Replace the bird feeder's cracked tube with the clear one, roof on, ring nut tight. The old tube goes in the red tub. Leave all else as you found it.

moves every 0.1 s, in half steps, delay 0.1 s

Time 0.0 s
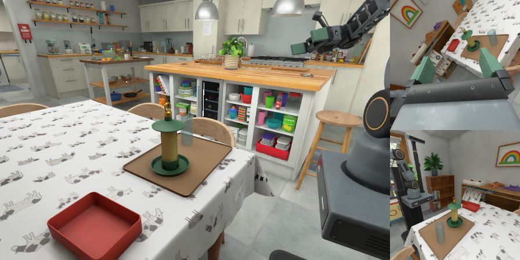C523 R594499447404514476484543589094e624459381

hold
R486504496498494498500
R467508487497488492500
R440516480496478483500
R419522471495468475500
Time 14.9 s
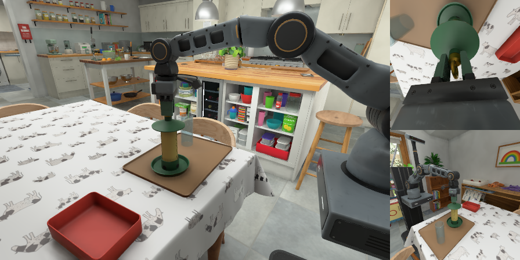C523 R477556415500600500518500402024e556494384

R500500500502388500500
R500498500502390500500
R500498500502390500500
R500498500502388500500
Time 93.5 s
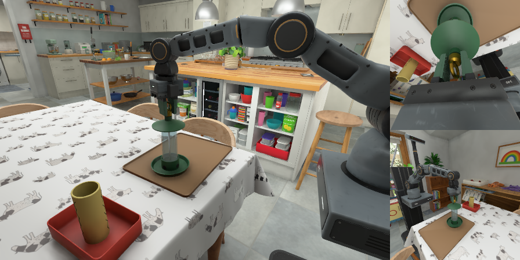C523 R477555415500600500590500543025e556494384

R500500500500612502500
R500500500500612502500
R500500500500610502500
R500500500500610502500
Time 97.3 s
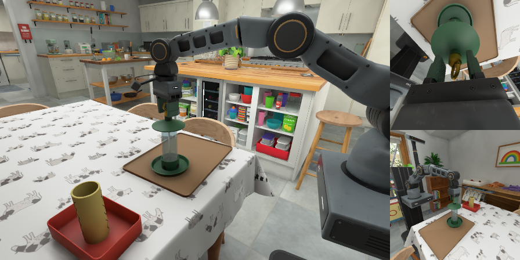C523 R477556415500600500421500561046e556494384

R500500500500388500500
R500500500502388500500
R500500500502390500500
R500498500500390500500
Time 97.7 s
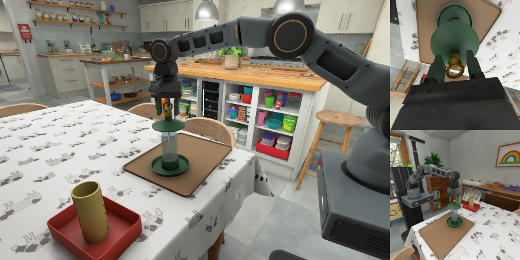C523 R477556415500600500402500482046e556494384

R500500500500388500500
R500500500500388500500
R500500500500390500500
R500500500502390500500
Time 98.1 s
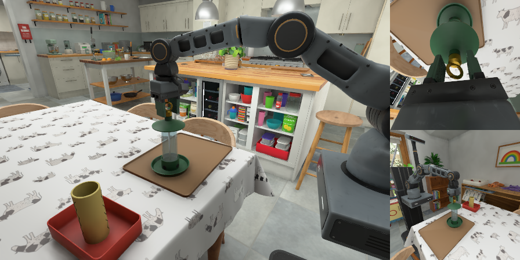C523 R477556415500600500447499415046e556494384

R500500500502388500467
R500498500500388498500
R500500500500398498500
R500502500500436500500
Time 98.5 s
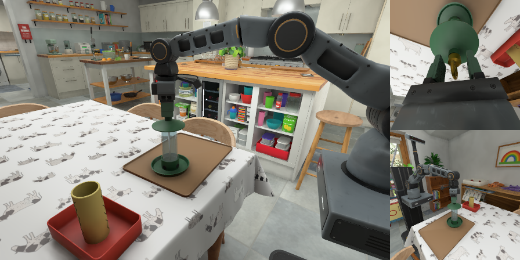C523 R477556415500600500527499404044e556495384

R500500500
R500498500500496500500
R502500500500500500490
R502500500500500500490
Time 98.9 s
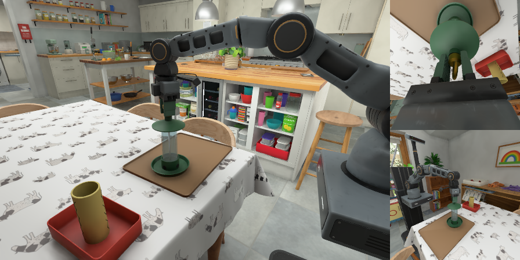C523 R477556415500600500545500411025e556494384

R502500500500508500490
R502500500500548500500
R500500500500588500500
R500500500500608500500
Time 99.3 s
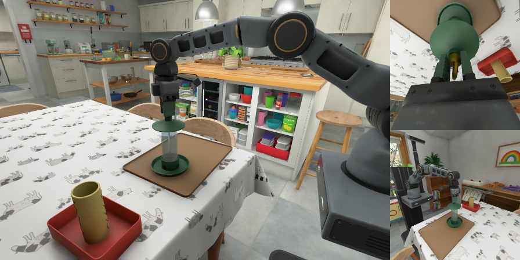C523 R477556415500600500523500403025e556494384

R502500500500612500500
R502500500500612500500
R500500500498612500500
R500500500498610500500
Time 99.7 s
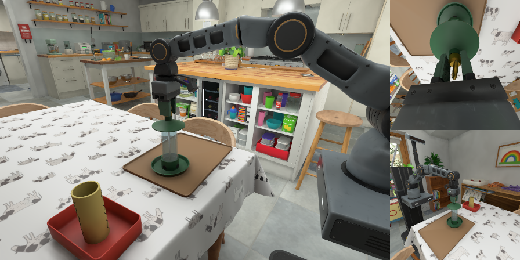C523 R477556415500600500443500418025e556494384

R500500498500610500500
R500500498500612502500
R500500500498612502500
R500500500498610502500
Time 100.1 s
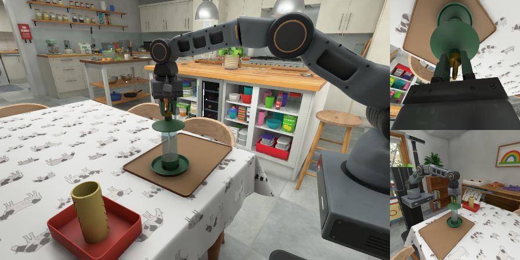C523 R477556415500600500401501487025e556495384

R500500500500612502500
R500500500500612502500
R500500500500610502500
R498500500500610502500
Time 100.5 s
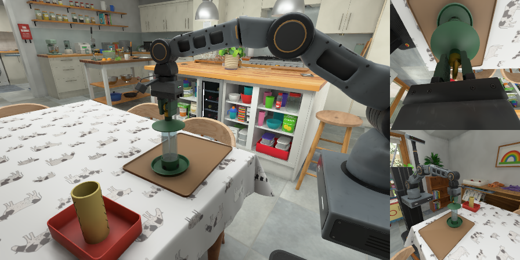C523 R478556415501600500424501565025e556494384

R498500500500612502500
R498500500500612502500
R498500500500604502521
R498500500500564500500
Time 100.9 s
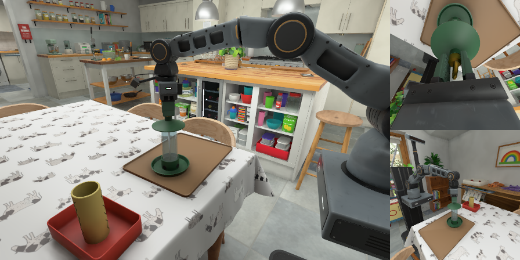C523 R478556415500600500497500600025e556494384

R498500500500522500500
hold
hold
hold
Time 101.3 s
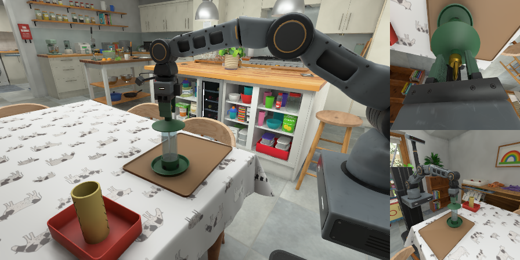C523 R477556415500600500516500599046e556495384

hold
hold
R502500500500454500500
R502500500500408500500
R500500500500390500500
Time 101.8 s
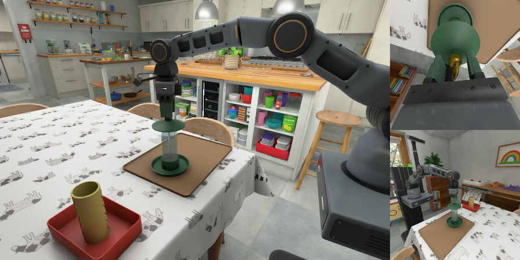C523 R477556415500600500482500598046e556494384

R500500500500390500500
R500500500500390500500
R500498500502388500500
R500500500502388500500
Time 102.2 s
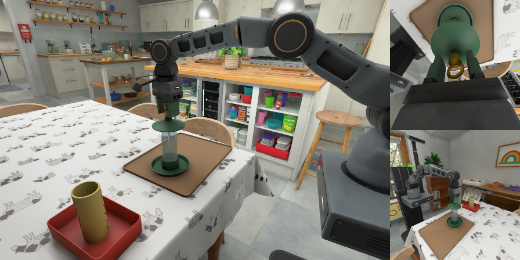C523 R477556415500600500415500553046e556494384

R500500500500390500500
R500500500500390500500
R500500500500388500500
R500500500500388500500
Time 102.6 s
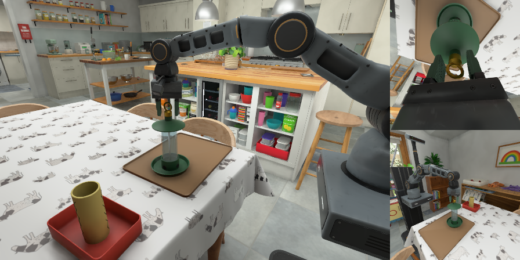C523 R477556415500600500404500472046e556494384

R500500502500390500500
R500500502502390500500
R500500500502388500500
R500498498500388498500
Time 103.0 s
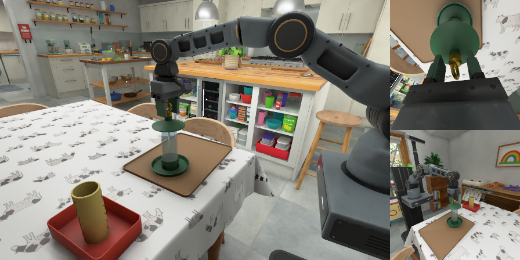C523 R477556415500600500457500410046e556494384

R500500500500390498500
R500500500500390500500
R500500500500388500500
R500500500502388500500
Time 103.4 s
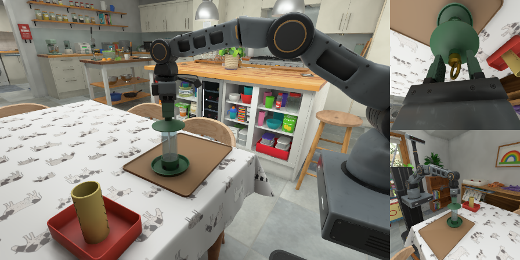C523 R477556415500600499538499407046e556495384

R500500500502390500500
R500500500500390500500
R500500500500388500500
R500500500500388500500
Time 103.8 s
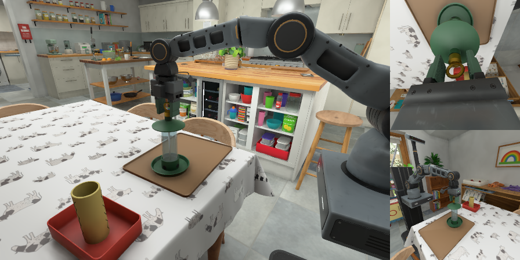C523 R477556415500600500594500466046e556494384

R500498500502390500500
R500500500502390500500
R500500500500388500467
R500500500500388500500
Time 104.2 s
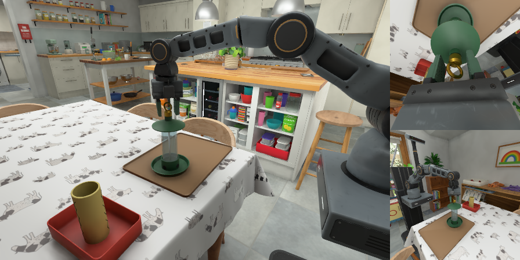C523 R477556415500600500588500548046e556494384

R502500500500398500500
R500500500500436500500
R500500500500476500500
hold
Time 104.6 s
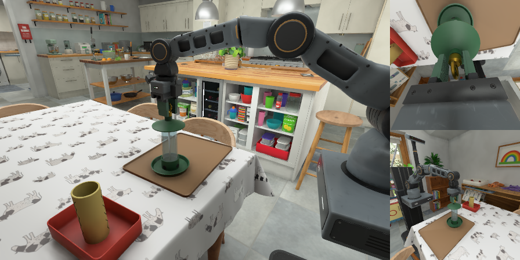C523 R477556415500600500554500584025e556494384

R500500500500502500490
R500500500500502500490
R500500500500508500490
R500500500500546500500
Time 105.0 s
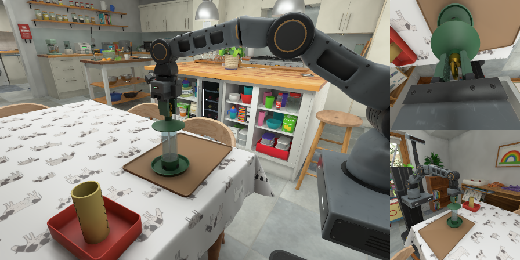C523 R477556415500600500557500582024e556494384

R500500500500588500500
R500500500500608500500
R500500500500612500500
R500500500500612500500
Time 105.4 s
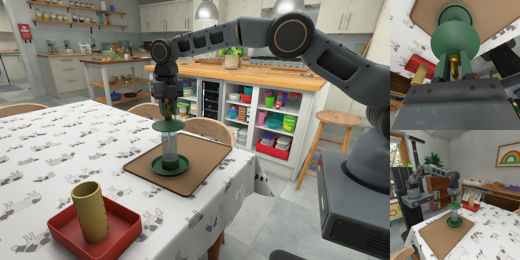C523 R477556415500600500597500523024e556494384

R500500500500610500500
R500500500498610500500
R500500500498612502500
R500500500500612502500
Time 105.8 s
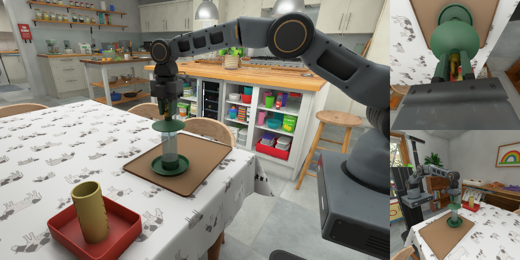C523 R477556415500600500582500443024e556494384

R500500500500610500500
R500500500500610500500
R500500500500612500500
R500500500498612500500
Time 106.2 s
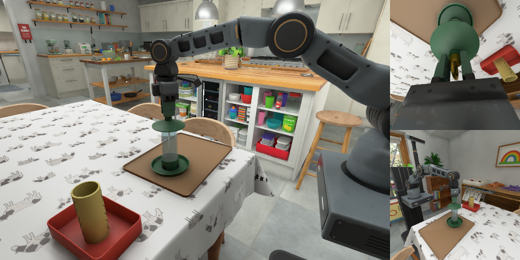C523 R477556415500600500513500401024e556494384

R500500500498612502500
R500500500498612502500
R500500500498610502500
R500500500498610500500
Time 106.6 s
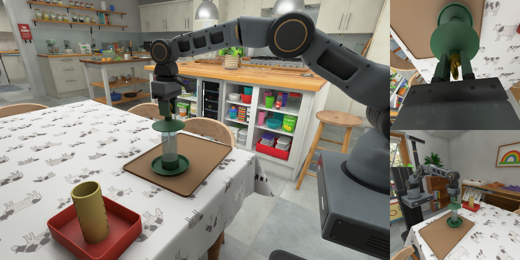C523 R477556415500600500435500424024e556494384

R500500500498612502500
R500500500500612502500
R500500500500612502500
R500500500500612502500
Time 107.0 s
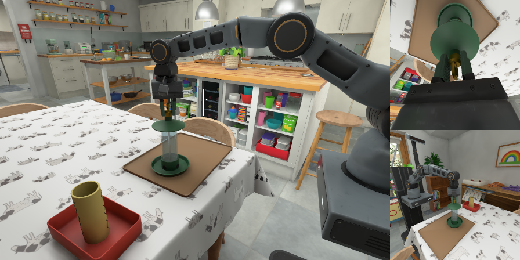C523 R477556415500600500400500498024e556494384

R500500500500610502500
R500500500500610502500
R500500500500612502500
R500500500500612502500
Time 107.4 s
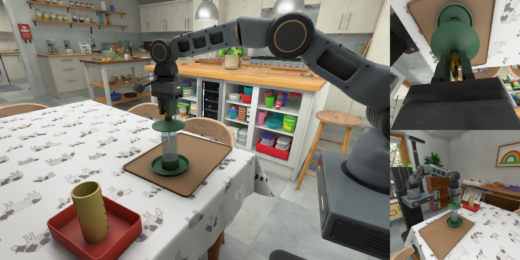C523 R477556415500600500431500573024e556494384

R500500500500610502500
R500500500500610500500
R500500500500604500522
R500500500500566500500
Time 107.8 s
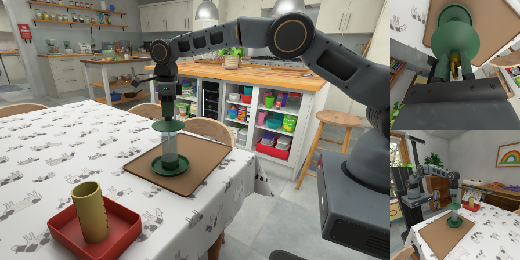C523 R477556415500600500506500600024e556494384

R500500500500524500500
hold
hold
hold
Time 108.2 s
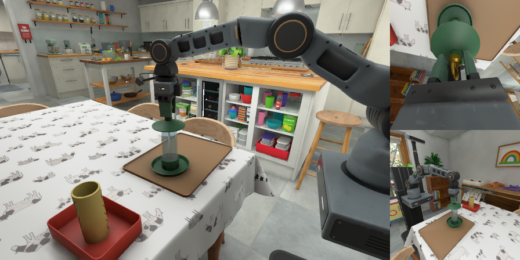C523 R477556415500600500516500599044e556494384

hold
hold
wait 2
R500500500500454500500
R500500500500410500500
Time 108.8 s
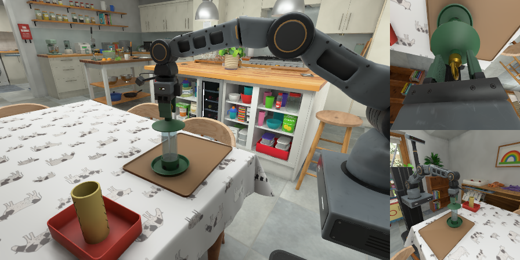C523 R477556415500600500503500600046e556494384

R500500500500394500500
R500500500500392500500
R500500500500390500500
R500500500500390500500
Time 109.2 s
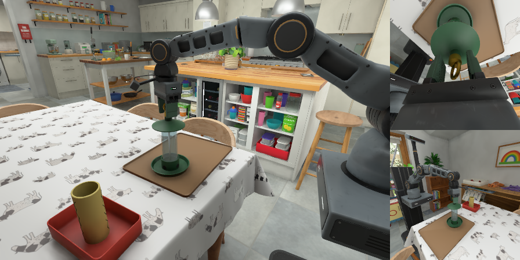C523 R477556415500600500429500571046e556494384

R500500500500392500500
R500500500500392500500
R500500500500392500500
R500500500502392500500
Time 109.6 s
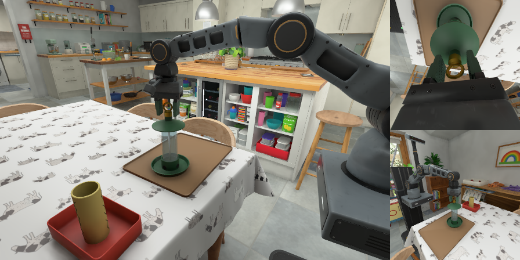C523 R477556415500600499400500497046e556494384

R502500500502392500500
R500500500500392500500
R500500502500390500500
R500500500500390500500
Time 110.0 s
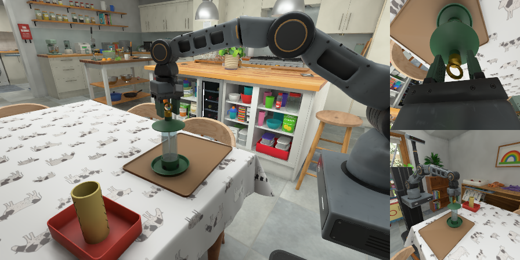C523 R477556415500600499434499425046e556494384

R500498500502392500500
R500498500502392500500
R500500500502392498500
R500500500500392498500
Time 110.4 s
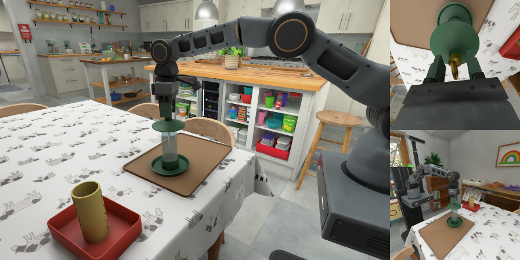C523 R477556415500600500510500400046e556494384

R500500500500392500500
R500502500500392500500
R500500500500392500500
R500500500500390500500
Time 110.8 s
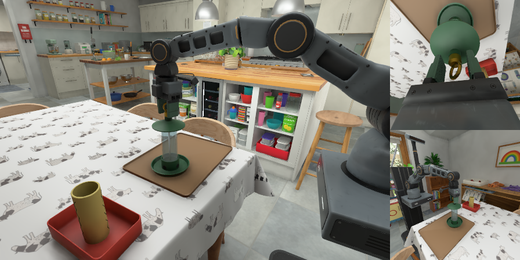C523 R477556415500600499579500439046e556495384

R502500500502390500500
R500500500502392500500
R500500500500392500500
R500500500500392500467
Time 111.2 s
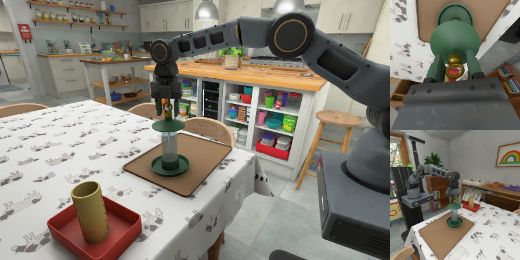C523 R477556415500600500599500517046e556494384

R500500500500392500500
R500500500502398500500
R500500500502436500500
R500498500500478500500
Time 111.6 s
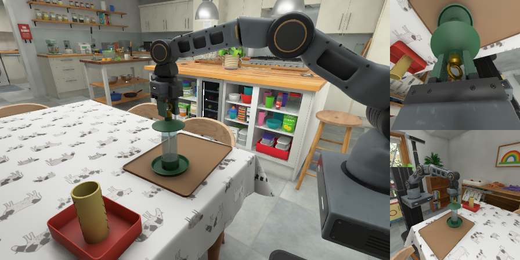C523 R477556415500600500566500575026e556494384

hold
R500498500500500500490
R500498500500500500490
R500498500500508500500
R500498500500546500500
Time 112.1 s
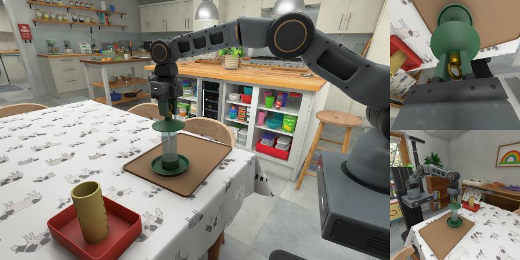C523 R477556415500600500567500574024e556494384

R500498500500588500500
R500498500500606500500
R500498500500608502500
R500498500498610502500
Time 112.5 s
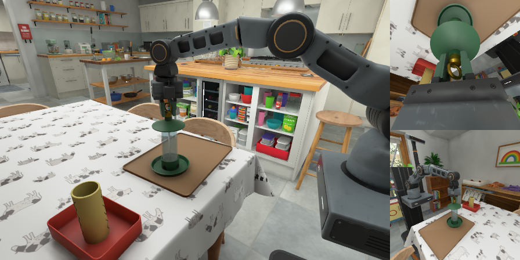C523 R477556415500600500599500511024e556494384

R500498500498610502500
R500498500500610502500
R500498500500610500500
R500498500500610502500
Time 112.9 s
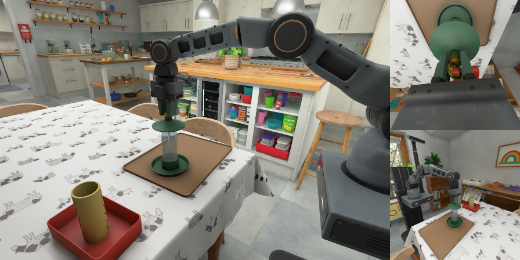C523 R477557415500600500575500434024e556495384

R500498500500610502500
R500500500500608502500
R500500500500608500500
R500500500498610500500
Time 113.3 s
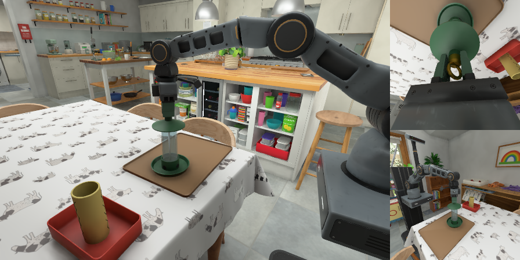C523 R477557415500600500503500400024e556494384

R500500500500610500500
R500500500500610502500
R500500500498610502500
R500500500498610500500
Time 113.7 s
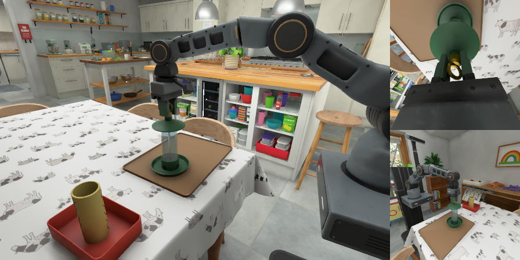C523 R477557415500600500429500430024e556494384

R500500500498608500500
R500500500500598502500
R500500500500586502500
R500500500500576502500
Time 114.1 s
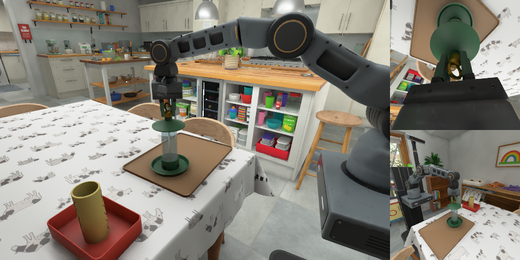C523 R477557415500600500400500496024e556494384

R500500500498568502500
R500498500498556502500
R500498500500546500500
R500498500500536500500
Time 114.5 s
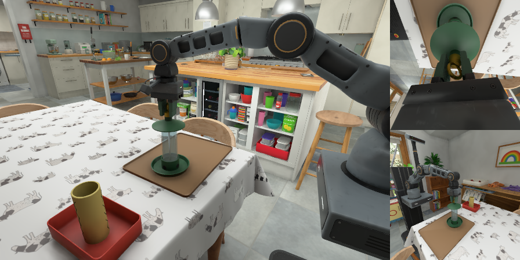C523 R477557415500600500407500538024e556495384

R500498500500528500500
R500498500500516500500
hold
hold
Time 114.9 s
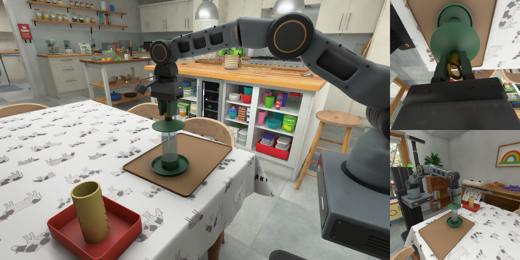C523 R477557415500600500413501549024e556495384

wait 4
R500496500500512500500
R500496500500520500500
R500496500500522500500
R500496500500520502500
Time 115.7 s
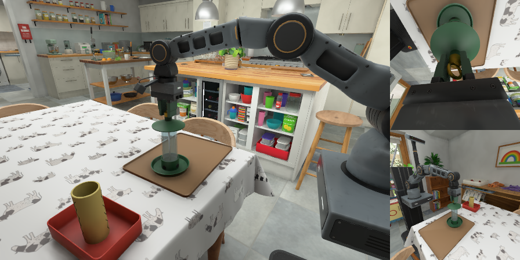C523 R477557415501600500417501556024e556495384

R502496500500518502500
R500496500500516500500
R500496500500510500500
hold
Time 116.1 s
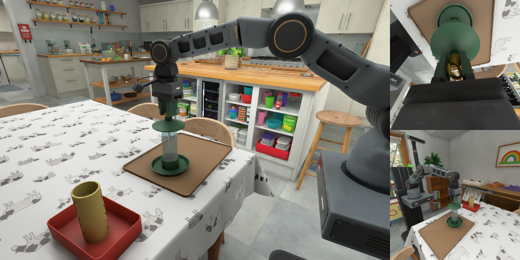C523 R477557415500600500424501565024e556495384

hold
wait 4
R502494502500532500500
R502494502500562500500
R502494500500570500500
